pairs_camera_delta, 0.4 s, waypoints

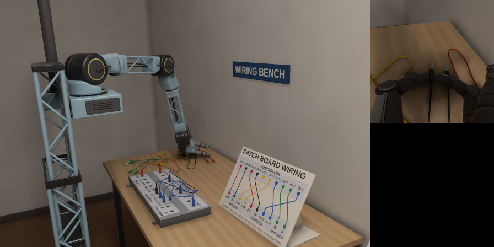R 33 211 2274, 18 48 86, 98 -17 -11, 14, tips 0 -20 157, 30 124 158, 0 17 160, -30 125 156. Base. Camera 765, -5 -97 -24

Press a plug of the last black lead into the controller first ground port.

position x=+0 y=+4 z=+0 rotation rx=-0.1 ry=+0.0 rz=+0.0 grip=-14 thumb thumb_x=+0 thumb_y=+13 thumb_z=-6 index index_x=+0 index_y=-12 index_z=+9 middle middle_x=+0 middle_y=-19 middle_z=-10 ring ring_x=+0 ring_y=-9 ring_z=+7 | base forward=+0 left=+0 turn_left=+0.0
